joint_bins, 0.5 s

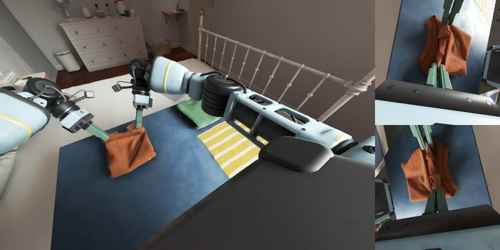R joints 114 8 -80 40 -65 97 -48, 596 -46 848, -43 44 -79, 87 -3 -49, 4. L joints 117 9 -88 35 -58 101 -56, 601 78 850, -46 -41 -78, -87 3 50, 7. Torso joints 332. Base. Head -31 49. Camera 205 -41 1230, 56 -34 -75, -52 -85 0

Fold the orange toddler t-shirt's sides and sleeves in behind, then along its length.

127 122 128 115 128 131 121 0 127 122 127 116 127 131 122 17 128 128 128 128 128 128
